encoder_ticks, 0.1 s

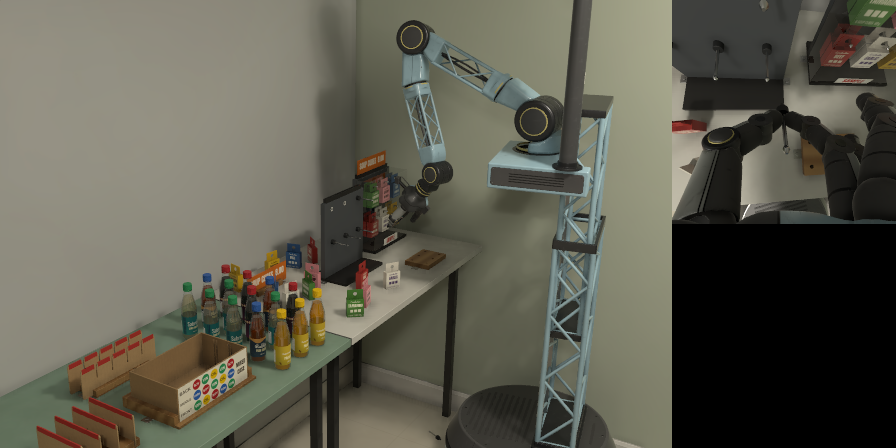R joints 8 58 13 143 23 -63 79, 552 -26 993, 61 -22 -76, -25 -97 8, 0, tips 0 -13 175, 30 95 176, 0 10 177, -30 95 176. Torso joints 772. Base. Camera -307 2625 1901, 36 -88 -31, -92 -38 0
2144,2705,2200,3678,2314,1330,2944,0,0,-13,175,30,95,176,0,10,177,-30,95,176,772,0,0,2048

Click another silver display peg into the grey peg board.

2100,2738,2214,3673,2337,1187,2977,0,0,-4,171,30,95,176,0,-5,170,-30,95,176,772,0,0,2048
